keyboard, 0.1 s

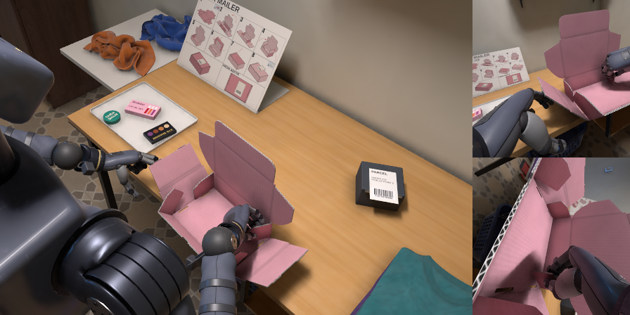R 77 929 607, 63 76 19, -28 -1 96, 0, tips 16 38 124, 21 50 124, 4 49 124, -12 50 120, -28 49 109. L -212 910 749, 52 83 -18, -71 31 -63, 73, tips 15 -3 125, 23 -90 125, 6 -91 125, -10 -40 66, -22 -39 60. Base. Camera 1752, 3 73 68, 100 -4 0

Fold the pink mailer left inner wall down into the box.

L> d5 r2 s10 i2 q2 index 1 0 0
